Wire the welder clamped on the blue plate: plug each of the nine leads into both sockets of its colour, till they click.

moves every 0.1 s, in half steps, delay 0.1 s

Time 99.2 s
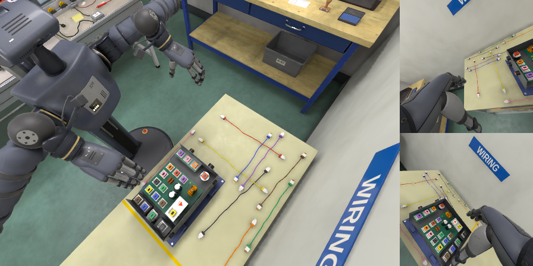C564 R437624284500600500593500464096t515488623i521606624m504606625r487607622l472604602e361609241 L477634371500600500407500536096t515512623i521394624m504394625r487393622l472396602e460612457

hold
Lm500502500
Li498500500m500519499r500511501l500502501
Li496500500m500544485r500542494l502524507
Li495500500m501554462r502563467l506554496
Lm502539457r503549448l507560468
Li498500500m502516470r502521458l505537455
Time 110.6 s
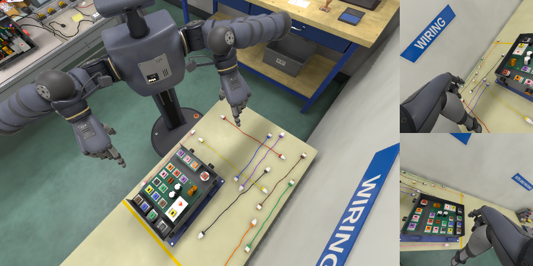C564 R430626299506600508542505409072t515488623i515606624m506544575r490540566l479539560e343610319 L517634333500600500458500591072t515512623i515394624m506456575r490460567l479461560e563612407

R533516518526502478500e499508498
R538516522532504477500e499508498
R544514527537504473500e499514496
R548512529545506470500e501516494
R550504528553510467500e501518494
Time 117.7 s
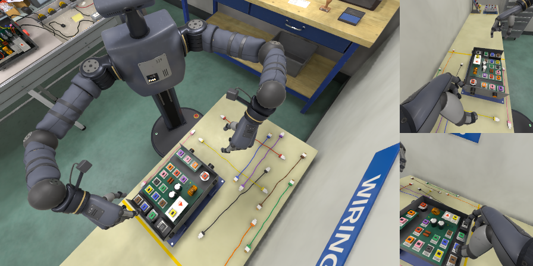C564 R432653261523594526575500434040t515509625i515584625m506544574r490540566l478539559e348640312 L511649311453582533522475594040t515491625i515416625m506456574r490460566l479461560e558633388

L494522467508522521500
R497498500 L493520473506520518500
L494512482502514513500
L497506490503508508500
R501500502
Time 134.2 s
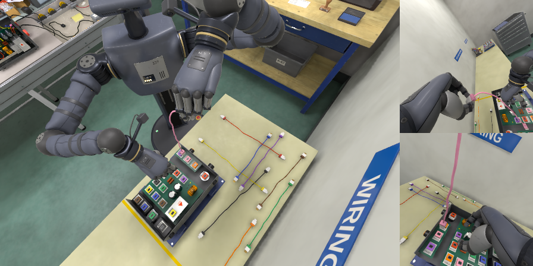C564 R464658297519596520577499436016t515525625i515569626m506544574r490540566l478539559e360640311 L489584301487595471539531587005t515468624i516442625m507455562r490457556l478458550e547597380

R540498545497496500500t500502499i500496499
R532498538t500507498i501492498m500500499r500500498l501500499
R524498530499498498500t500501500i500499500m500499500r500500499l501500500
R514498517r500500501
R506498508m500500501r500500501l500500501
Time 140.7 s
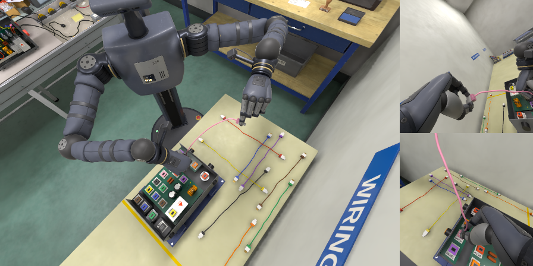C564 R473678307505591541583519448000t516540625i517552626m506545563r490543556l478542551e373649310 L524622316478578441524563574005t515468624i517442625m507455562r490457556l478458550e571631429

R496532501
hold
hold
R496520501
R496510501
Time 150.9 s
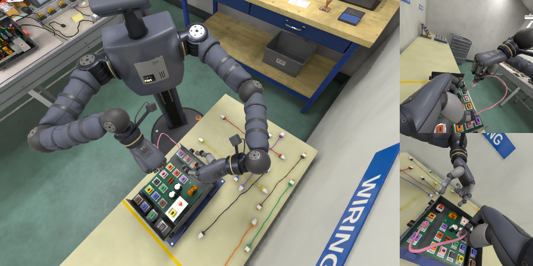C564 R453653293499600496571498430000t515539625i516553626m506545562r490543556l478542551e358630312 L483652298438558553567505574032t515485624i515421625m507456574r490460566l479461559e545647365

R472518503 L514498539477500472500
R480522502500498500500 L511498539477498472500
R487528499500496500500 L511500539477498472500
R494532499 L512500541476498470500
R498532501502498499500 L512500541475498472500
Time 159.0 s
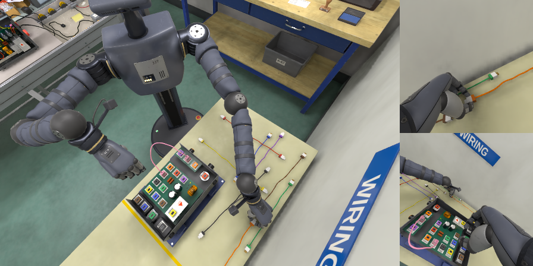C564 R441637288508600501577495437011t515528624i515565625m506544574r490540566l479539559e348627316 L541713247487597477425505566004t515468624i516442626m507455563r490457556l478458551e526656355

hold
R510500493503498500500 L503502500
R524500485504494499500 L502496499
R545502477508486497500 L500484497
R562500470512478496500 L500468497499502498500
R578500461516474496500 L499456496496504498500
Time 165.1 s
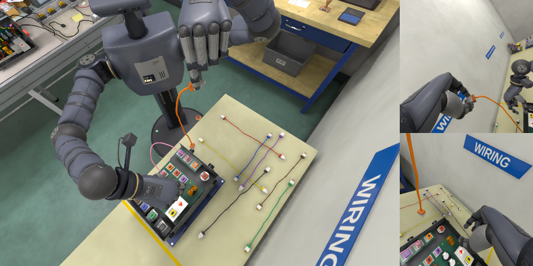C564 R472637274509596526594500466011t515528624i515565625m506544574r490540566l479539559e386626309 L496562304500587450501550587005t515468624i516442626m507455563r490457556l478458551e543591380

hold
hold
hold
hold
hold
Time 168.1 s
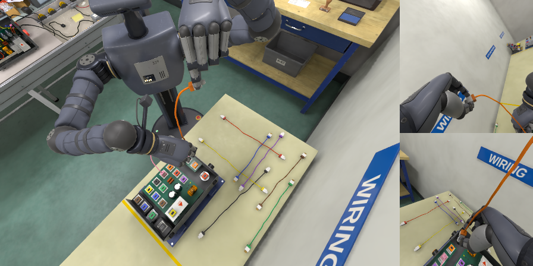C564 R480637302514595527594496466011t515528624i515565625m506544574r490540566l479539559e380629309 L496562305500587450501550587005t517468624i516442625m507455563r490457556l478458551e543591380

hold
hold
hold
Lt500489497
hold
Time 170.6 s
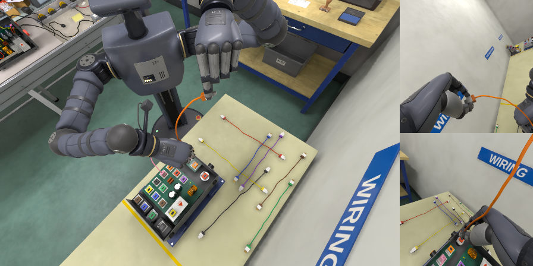C564 R480644301517595525593493464000t517541625i518553626m506544568r490540561l479539555e378633309 L503575305497584446505554584004t515468624i516442625m507455563r490457556l478458551e554603385

R501536502502516506500m500500497l500501498 L544576506493510500500
R500538500504516505500m500500497r500501497l500501498e494502499 L544576506493510500500
R501536502504516505500m500500497 L544574506493508500500
R501536502503516508500m500501498l500501499 L542574507493508500500
R501538502503516508500m500501498r499501499l500501499 L543574508493510500500
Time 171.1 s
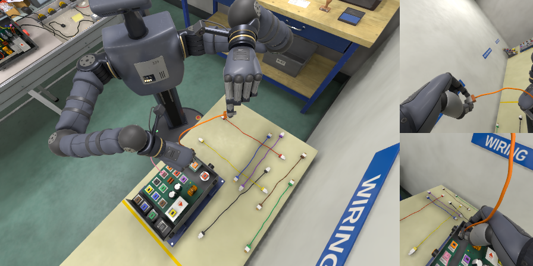C564 R481654301515596525587499450000t517541625i518553626m506544564r491541557l479540552e376635309 L515595307492580440511561579004t515468624i516442625m507455563r490457556l478458551e566622399

R503538500502516506500l500501499 L545576507493510500500
R501536502502516506500r499501499l500501499 L544576506493508500500
R501536502504514505500r500502499 L544574506493508500500
R500536500504514505500 L541572505493508500500e508526573
R500538500502514506500t500514495 L536564506494508499500
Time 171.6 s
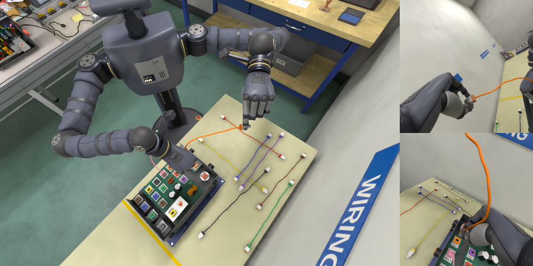C564 R481664301514596526578505438000t517541625i518553626m506545562r490543556l478542551e377638309 L526616308487575435518566573004t515468624i516442625m507455563r490457556l478458551e571634419

R501536502502512506500 L531552505494506499500
R500534500 L521534502
R500528500501504502500 L510518500500502500500
R499520498 L502506499500502500500
R500512500
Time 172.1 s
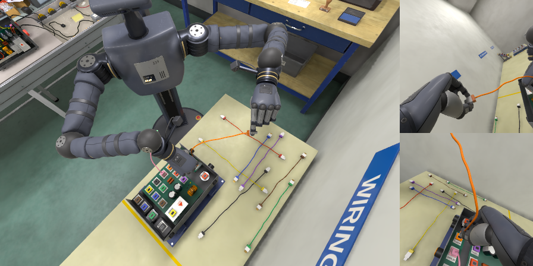C564 R481672301512596526574509433000t517541625i518553626m506545562r490543556l478542551e378641309 L531624309485573434520568570004t515468624i516442625m507455563r490457556l478458551e571636426

R500506500
hold
L500500500
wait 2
R497502500502500499500
R497506500505502496500
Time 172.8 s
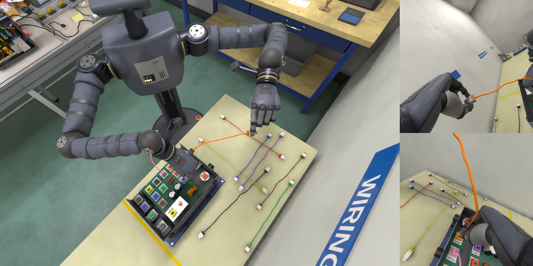C564 R481674301513596527574509433000t517541625i518553626m506545562r490543556l478542551e377642309 L531624309485573434520568571004t515468624i516442625m507455563r490457556l478458551e571636426

R497510500506502495500
R494514499505502496500
R496514498503502498500
R500512500
R498514501
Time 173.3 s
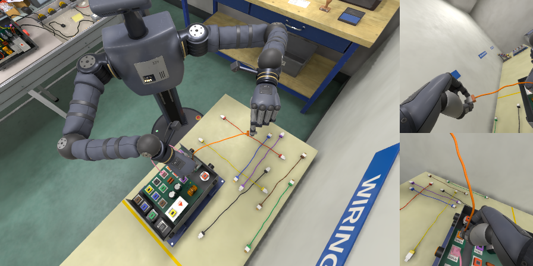C564 R481676301516594530573509432000t517541625i518553626m506545562r490543556l478542551e375644309 L531624309485573434520568571004t515468624i516442625m507455563r490457556l478458551e571636426

R497518502t500513495i501486495
R496518501t500514495i501485495
R497520500e500500500
hold
R496518498t500517495
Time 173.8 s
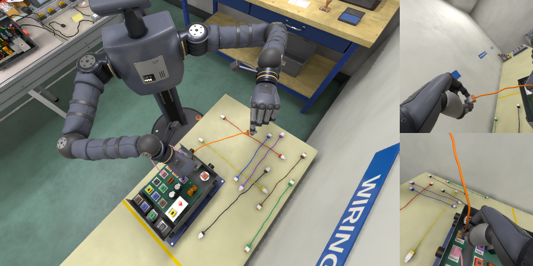C564 R481677301517594530573508433000t516539625i517551625m506545562r490543556l478542551e375644309 L531624309485573434520568570004t515468624i516442625m507455563r490457556l478458551e571636426

hold
Ri502486495
hold
R499520498
R499524498
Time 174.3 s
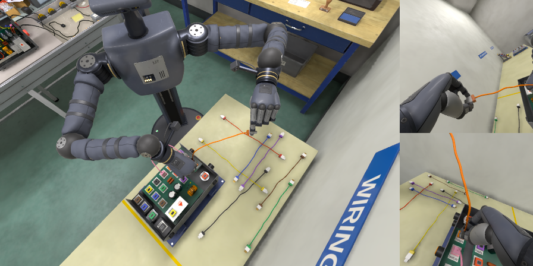C564 R480677301517594530573508432000t518540626i520551626m506545562r490543556l478542551e375644309 L531624309485573434520568570004t515468624i516442625m507455563r490457556l478458551e571636426

R497530500
R494534499
R495536496
hold
R497528500 Lt502488496i502511497
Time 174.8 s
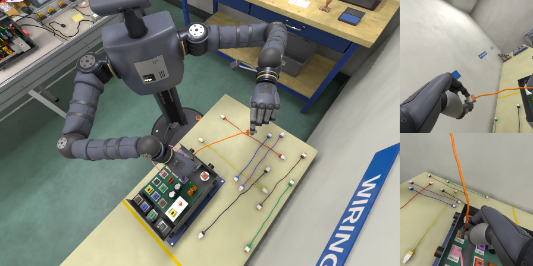C564 R480679301518594529573507432000t518540626i520551626m506545562r490543556l478542551e374646310 L531624309485573434521568570004t515468624i516442625m507455563r490457556l478458551e571636426

R497522502
R500510503
R500500503
R500496503
R501492502
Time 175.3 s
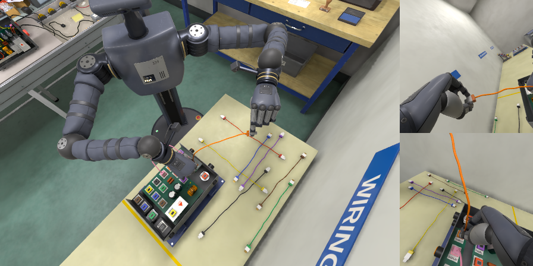C564 R480678301516594530573509432000t518540626i520552626m506545562r490543556l478542551e375645309 L531624308485573434520568571004t515467624i516441626m507455563r490457556l478458551e571636426

hold
Rt498513496i499489496
R500496503t498510497i498492497m500500501r500499501l500500501
Rm500500503r500499502l501499502
Rm500499503r500499502
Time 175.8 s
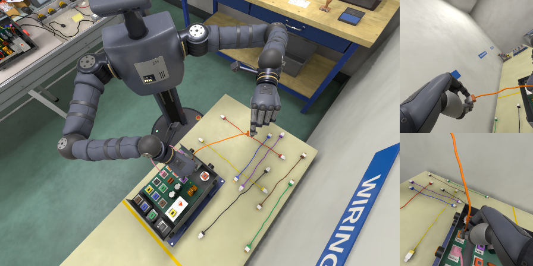C564 R481678301516594530573509433000t515540626i516552626m506545564r490542557l478541552e375644309 L531624308485573434520568571004t515467624i516441626m507455563r490457556l478458551e571636426

Rr500500502l501499502
Rt500509497m500500502
Rt500503498i500498499m500500503r500500502l500500502 L494502499501502502500
Rt500490499i499511500m500500506l500500503 L489504498505504504500
Rt500483499i498523501m500499507r500497504l500499503 L481506494511508509500
R497496500t500482499i499520498r500498504 L474508492516510516500
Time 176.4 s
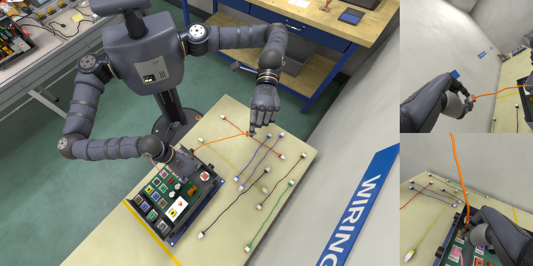C564 R481677301516594530573509433000t515535625i516557626m506544570r490542560l479540555e375644309 L530625308482575436520566572004t515467624i516441626m507455563r490457556l478458551e571636423

Rt500489500i500512499m500500502r500498504l500500502 L471512487520512518500
R500498500i500503499m500500501r500500502l500500502 L466514483522516521500
R499494498t500499500r500500502 L464516484524518522500
R498488497l500500501 L464516484524516520500
R493478493l501500501 L462514485524516520500
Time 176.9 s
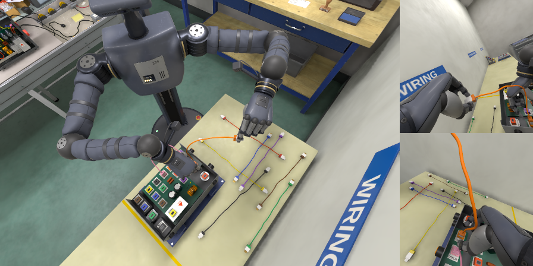C564 R480676301516594530573509433022t515521625i515573625m506543574r490540565l478540558e375644309 L520629305460580456520554582004t515467624i516441626m507455563r490457556l478458551e570638412

R491470491r500501501 L462514485524516522500
R491466491 L462516485524516522500
R491462491497500500500 L464518484524516520500
R490456493492500499500 L463518482524516520500e485506452
R488450494489500498500 L461518484524516522500t502490497i502513495e483508453
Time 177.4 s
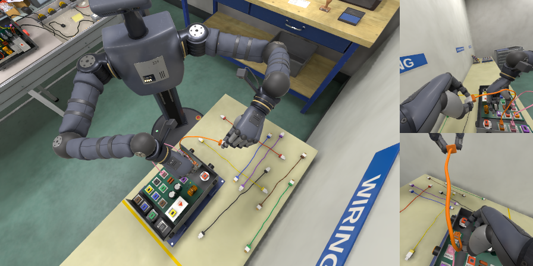C564 R478667298516595528573508432022t515521625i515573625m506543574r490540566l479540559e374639309 L509633302439578482524539589004t515467624i516441626m507455563r490457556l478458551e567640398

R488446494484502499500 L462516485522516521500e482512454
R488442494480502497500 L464518484522516521500e480514455
R488444494479500495500 L463518482522516521500
R486450491479500495500 L461518484525516521500i501511497
R481458487480500497500e481474504 L461518484525516521500
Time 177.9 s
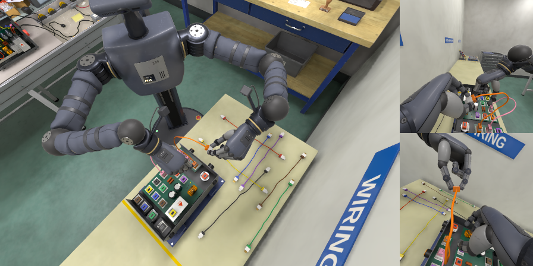C564 R475652296519597512573494432022t515521625i515573625m506543574r490540566l479540559e370631309 L498637298424564509532524592004t516468624i516442625m507455563r490457556l478458551e561644385

R477464485480500497500e472476505 L461520484522516521500
R474472482479500495500e467488506 L459520485522516521500
R472476481479500495500 L459520485522516521500
R469480478479502495500 L459522485525516521500
R472478478479502495500 L461520484525516521500
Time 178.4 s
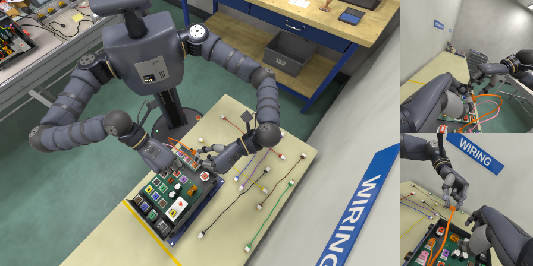C564 R468644290523597493572478434022t515521625i515573625m506543574r490540566l479540559e362628311 L487642295417543534542511590005t516468624i516442626m507455562r490457556l478458551e551650373

R474480482480500497500 L459518485522516521500
R477482482483500497500 L461520486522516521500
R483488487489500498500 L465518489521516519500
R490492493492500499500 L469516488519512516500
L477512492513508511500
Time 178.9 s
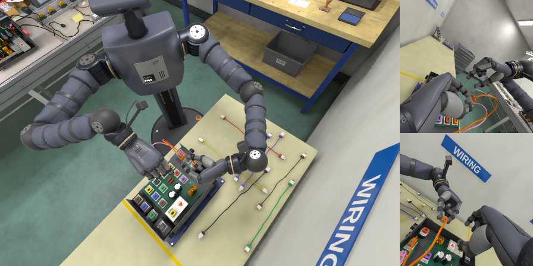C564 R462639285526594478571467438022t515521625i515573625m506543574r490540566l479540559e356628313 L477646292417518553554501584005t516468624i516442626m507455562r490457556l478458551e539655363

L488506497507506507500e476516488
R500500500 L494502499
hold
hold
hold
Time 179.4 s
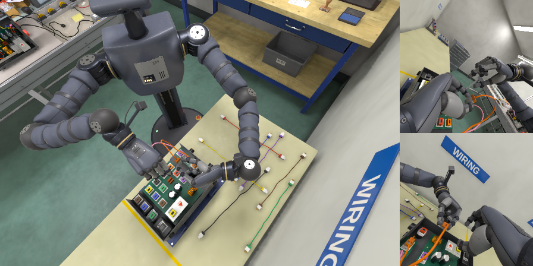C564 R462639285526594477571466438022t515521625i515573625m506543574r490540566l479540559e356628313 L474647291419511557557500582005t516468624i516442626m507455562r490457556l478458551e536657361

R507502510t500505500i500496500
R515504521499500496500
R526506533498498494500t500505500i500496500
R532506541498496494500t500505500i500496500
R527506535499498496500t500504500i500496500 Lt500489497i502512495
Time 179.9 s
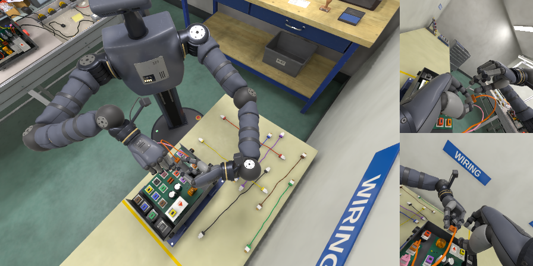C564 R467640291529593477570463440014t515527625i515569625m506543574r490540566l479540559e359630312 L474647291419512557557500582005t516468624i516442626m507455562r490457556l478458551e536657361

R521506522t500505500i500496500
R511504512t500504500i500496500
Rt500504500i500496500
R500500500t500505500i500496500
Ri500496500
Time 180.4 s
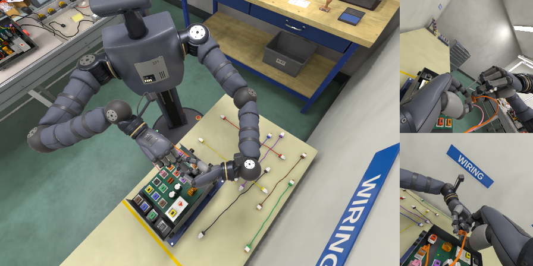C564 R470641294530592477570462439004t515534625i516562625m506543574r490540566l479540559e361630311 L474647291419512557557500582005t514468624i516442625m507455563r490457556l478458551e536657361

Rt499505500i500496500
Rt499505500i500496500
Rt500500499i501496500
Rt500499499i500495500
Ri500495500
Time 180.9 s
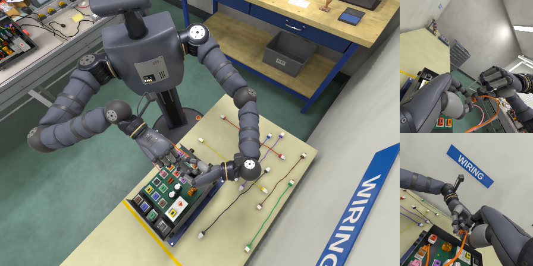C564 R470641294530592477570462439000t515537624i516556626m506543574r490540566l479540559e361630311 L474647291419512557557500582005t514468624i516442625m507455563r490457556l478458551e536657361

Rt500499500
Rt501505499i501496498m500500499r500500499 Lt502491498i501508498
Rt501510498i502492497m500500497r500500497l500500498 Lt501497499i501503499
Rt501510497i502492497 Lt500501500i500499500
Rt500510497i501491497m500500497r500500497l500500497 Lt500502500i500498500
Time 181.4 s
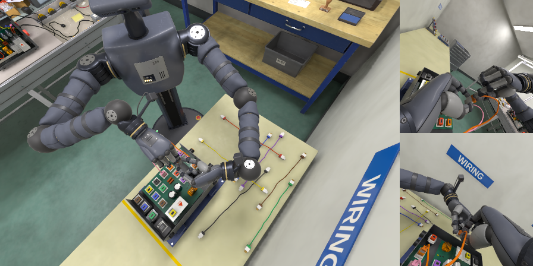C564 R470641294530592477570462439000t516538624i517554625m506543572r490540564l479540558e361630311 L474647291419512557557500582006t514469624i516441625m507455563r490457556l478458551e536657361

Rt500511497i501489496m500500497r500500497 Lt500503500i499497500
Rm500500497l501500498 Lt500504500i499496500
Rt501511496m500500497r500500497l501501498 Lt500511500i499487500m500501505r500502504l501502503
Rt501511496i502488496m500500497l500501498 Lt501514500i500483500m500501504l500501503
Rm500500497r500500497l500500498 Lm500501507r500502507l500501504
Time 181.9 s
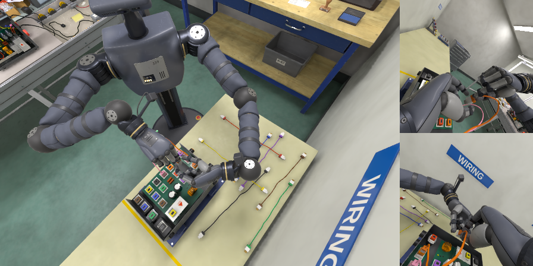C564 R470641294530592477570462439000t515538624i516554626m507543567r491540560l479541554e361630311 L474647291419512557557500582024t514480624i515428626m507456566r490459559l478459553e536657361

Rm500500497l500500498 Li500493500m499500506r500500504l500501502
Rt501512496m500500497r499501498l500501498 Lm499500506r500500504l500500502
Rm500501498 Ll501502503
Rr500501499l500501499 Lm500500502r500500502
Rm500501499r500501499 L502500499r500500502l501501503
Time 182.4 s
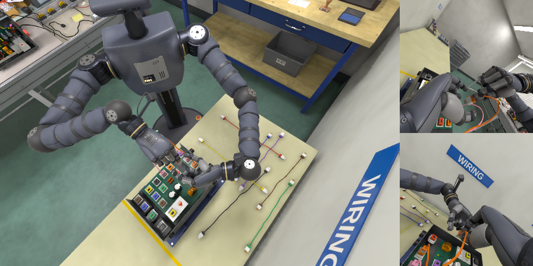C564 R470641294530592477570462439000t515538624i516553626m507544563r490541557l478542552e361630311 L474647291419512557557500582033t515486624i515421626m506456573r490459564l479461558e536657361

R498500501 L506500498
R495498504r500501499 L514496495r500501501
R492496506r500501499 L521494492
R492496506 L531490495498500497500
R490498507 L541486502495500494500
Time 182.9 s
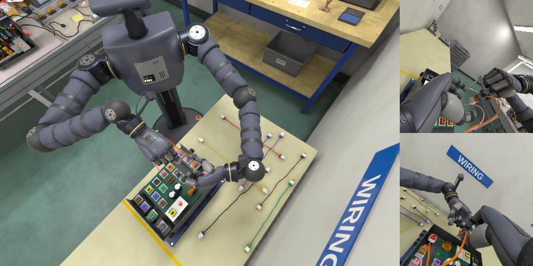C564 R469641295530592477570462440000t515538624i516553626m507545563r490542556l478542551e360630311 L479646290419513557557500582033t515486624i515421626m506456574r490460566l479461560e535655360

R489502508 L547484510492502489500
R484506509502500503500 L543486516487502485500
R475508510505500506500e482494506 L533492518483502480500
R467510512506500508500e474490509 L524498517482502476500
R463514514509500509500 L517500517478502474500
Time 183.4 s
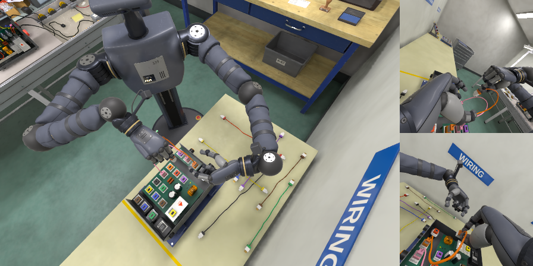C564 R463642298527594479571466438000t515538624i516553626m507545563r490542556l478542551e355629313 L489644293423532555558501581033t515486624i515421626m506456574r490460566l479461560e541649363

R461516514510500510500 L512504516478502474500
R465518513508500511500 L512506516477504472500
R473522510508500511500 L512508516479504471500
R482528506507500510500 L512506516477502472500e526478523
R491532501506500508500 L512506516477502472500
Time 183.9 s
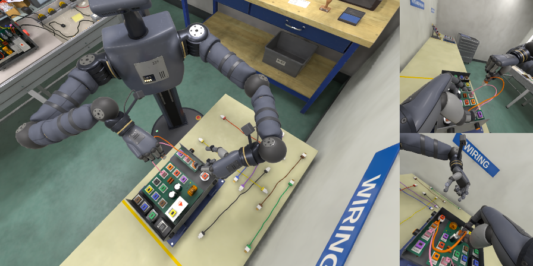C564 R454648301518598487574478436000t515538624i516553626m507545563r490542556l478542551e350629315 L493647297437562547561502579033t515486624i515421626m506456574r490460566l479461560e547644368

R497534502506500508500 L510508517477502472500
R500536500506500508500 L509506516476502470500
R500536500506500508500 L510508517476502470500
R500536500505502506500 L510508517479502471500
R500536500505502506500 L510506517477502472500
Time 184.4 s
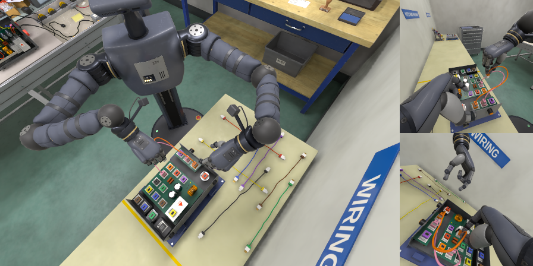C564 R454658301511599492575487435000t515538624i516553626m507545563r490542556l478542551e351633314 L497650301458585532563502578033t515486624i515421626m506456574r490460566l479461560e554640374

R500536500505500506500 L510506517477504472500
R498536501505500506500 L508510519477504472500
R498536501506500508500e506504498 L507510517477502472500
R500536500507500507500 L510510517479502471500
R500536500506500505500 L510508517480502472500
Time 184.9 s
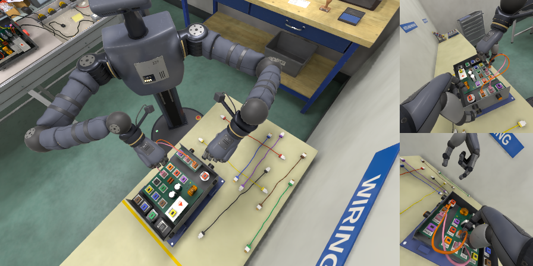C564 R453668301504600497575495434000t515538624i516553626m507545563r490542556l478542551e353635314 L500653305484598512565501576033t515486624i515421626m506456574r490460566l479461560e559638381

R500538500504500505500 L507508517481502477500e515486524
R499536498504500505500 L505508514484502482500
R500532500 L503504508491502487500
R500528500 L502502503494500492500
R500522500 L501502502
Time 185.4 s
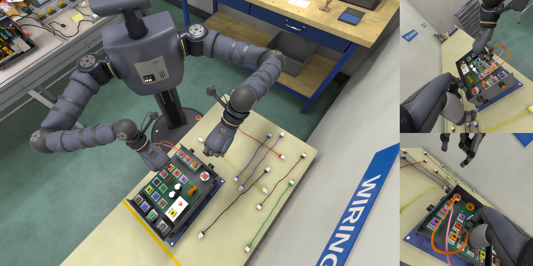C564 R453678301501600500575499434000t515538624i516553626m507545563r490542556l478542551e354640313 L503655308500600500566500575033t515486624i515421626m506456574r490460566l479461560e561635386

R498514501
hold
R500500500
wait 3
R499502498499504498500 L506504501
R499504498499506496500 L517510503
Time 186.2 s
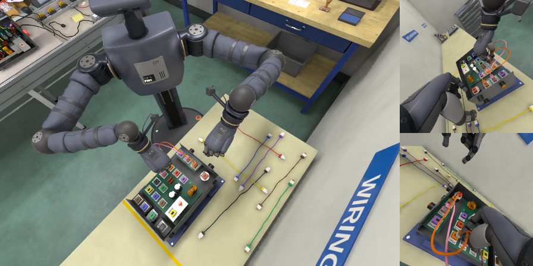C564 R453679301501600500575499434000t515538624i516553626m507545563r490542556l478542551e353641314 L503655308500600500566500575033t515486624i515421626m506456574r490460566l479461560e562636386

R497508500498508494500 L532520504
R497510500497506492500 L548530505
R500512500 L565542508498500501500
R500514500499502498500 L577548508
R501516502 L585554508
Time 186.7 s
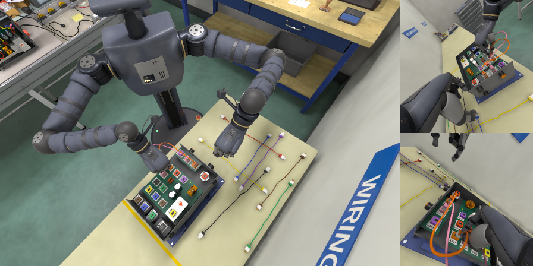C564 R453682301506600498571494430000t515538624i516553626m507545563r490542556l478542551e352643315 L515663309499600499566501575033t515486624i515421626m506456574r490460566l479461560e565641395

R500520503 L585554508498500501500
R497528502 L585556508
R494534502 L586556507e509512536
R496536501 L587556504500500500500e507508530
R497532502 L585556505498500501500
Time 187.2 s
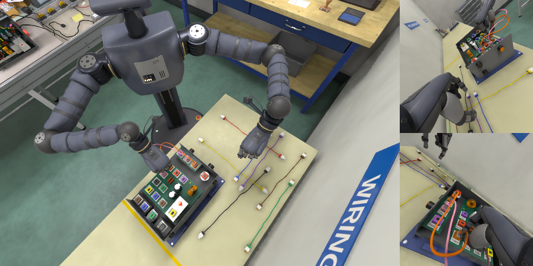C564 R453684301507600497571493430000t515538624i516553626m507545563r490542556l478542551e351645315 L539678312498600498566502575033t515486624i515421626m506456574r490460566l479461560e568645406

L586556507
R496528501 L588558506
R497518500e502494499 L587558504500498500500
R497506500e503488498 L585556505
R499500498e506494498 L583554506498500501500
